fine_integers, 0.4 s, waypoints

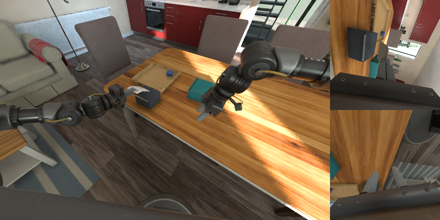R 498 -107 909, 4 34 -94, -100 9 -1, 40. L 605 237 926, 85 -46 -24, 21 -12 97, 0. Base. Camera 123 10 1342, 66 8 -75, 12 -99 0
49762,-10656,90905,-19344,21042,3372,4023,60455,23693,92573,16138,9573,7560,13,0,0,0

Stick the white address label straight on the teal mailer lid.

50104,-10727,90663,-19351,21069,3438,4023,60833,23538,92314,16176,9609,7551,47,8411,-324,-807
